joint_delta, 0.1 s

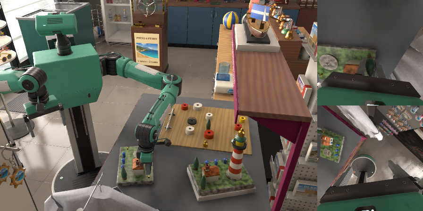R joints 118 35 -97 97 -66 96 -130, 564 -150 342, 0 1 -100, 19 -98 -1, 110. L joints 85 34 -90 80 86 -86 110, 686 206 76, 0 0 -100, 90 -44 0, 24. Torso joints 606. Base. Camera 1501 -85 954, -78 33 -53, 41 91 -2

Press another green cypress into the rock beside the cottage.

L496500500499496505500477 B500500500
